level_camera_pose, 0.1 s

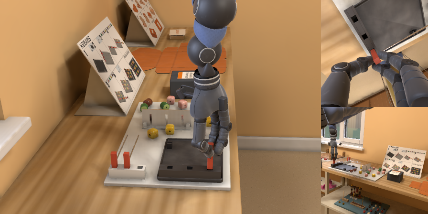R 106 541 966, 8 99 8, 63 -11 77, 0, tips 0 -12 175, 15 16 178, -15 4 175. Base. Camera 651, -2 40 92, 100 4 0
R526635491508599508563489577000t500500500i500500500m500500500 B500500500

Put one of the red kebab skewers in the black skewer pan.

R526636492t500506497i500491497
